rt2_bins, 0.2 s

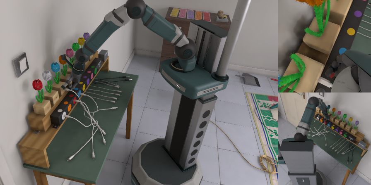R 652 -238 244, 74 21 -64, -48 -50 -72, 19, tips 17 23 106, 17 71 107, 6 43 74. Base. Camera 877 855 1040, -44 -68 -59, -86 50 7

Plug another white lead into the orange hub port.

0 122 134 135 130 133 130 202 128 128 128 128 128 128 128 128 128 128 128 128
